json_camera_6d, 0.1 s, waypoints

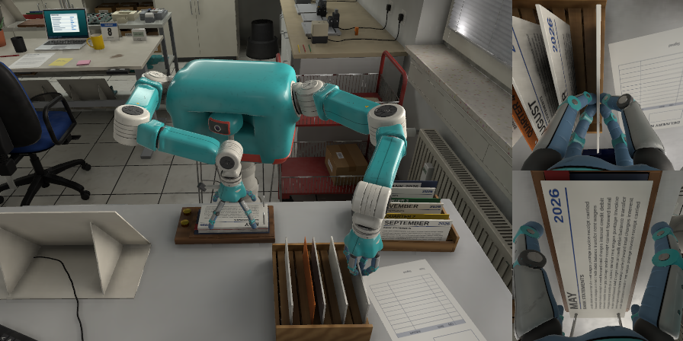R -69 133 1176, 2 82 58, 71 -42 57, 126, tips 0 -88 113, 88 0 114, 0 87 114, -88 0 113. L 247 237 924, 3 82 57, 71 -42 57, 7, tips 0 11 124, 10 0 124, 0 -9 125, -11 0 124. Base. Camera 1583, -2 -82 -57
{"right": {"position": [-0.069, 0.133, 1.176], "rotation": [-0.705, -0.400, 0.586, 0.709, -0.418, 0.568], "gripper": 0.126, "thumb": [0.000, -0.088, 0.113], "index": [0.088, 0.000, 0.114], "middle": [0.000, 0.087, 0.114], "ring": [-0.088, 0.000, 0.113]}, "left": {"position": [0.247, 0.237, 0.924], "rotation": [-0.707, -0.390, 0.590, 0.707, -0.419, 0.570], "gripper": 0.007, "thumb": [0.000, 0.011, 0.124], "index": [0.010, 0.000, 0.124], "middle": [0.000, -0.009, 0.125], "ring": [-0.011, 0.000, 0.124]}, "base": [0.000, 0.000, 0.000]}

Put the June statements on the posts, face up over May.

{"right": {"position": [-0.069, 0.122, 1.167], "rotation": [-0.705, -0.400, 0.586, 0.709, -0.418, 0.568], "gripper": 0.126, "thumb": [0.000, -0.094, 0.108], "index": [0.095, 0.000, 0.109], "middle": [0.000, 0.094, 0.109], "ring": [-0.094, 0.000, 0.109]}, "left": {"position": [0.247, 0.236, 0.923], "rotation": [-0.707, -0.390, 0.590, 0.707, -0.419, 0.570], "gripper": 0.000, "thumb": [0.000, 0.006, 0.120], "index": [0.001, 0.000, 0.118], "middle": [0.000, -0.001, 0.119], "ring": [-0.003, 0.000, 0.119]}, "base": [0.000, 0.000, 0.000]}
